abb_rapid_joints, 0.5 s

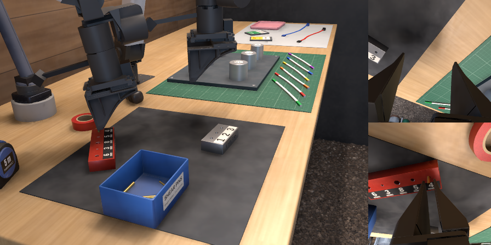R joints 53 15 105 52 93 13, 257 -42 893, 13 9 -99, -64 77 -2, 13. L joints 20 19 85 75 91 50, 364 158 960, 3 0 -100, -51 86 -1, 75. Camera 751 -533 1190, -47 78 -41, 87 50 -3
T_ROB_R: MoveAbsJ [52.5,14.8,104.9,51.7,93.0,12.6], vmax, fine, tool0;
T_ROB_R: g_MoveTo 13.2;
T_ROB_L: MoveAbsJ [19.5,18.5,85.2,74.8,90.6,50.1], vmax, fine, tool0;
T_ROB_L: g_MoveTo 75.0;

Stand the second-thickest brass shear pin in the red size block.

T_ROB_R: MoveAbsJ [45.5,8.6,102.5,53.9,92.7,6.1], vmax, fine, tool0;
T_ROB_R: g_MoveTo 19.2;
